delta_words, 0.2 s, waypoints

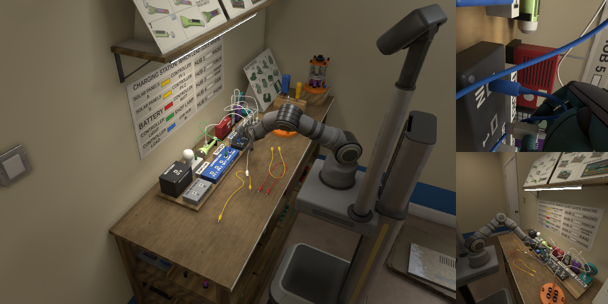R 82 922 1412, 26 62 74, -88 -16 44, 1, tips 12 29 91, 16 46 94, 6 38 52. Base. Camera 1002, 0 60 80, 100 0 0

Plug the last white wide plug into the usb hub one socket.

R down 8 away 1 tipaway 0 close 1t506526481i506476478 B500500500
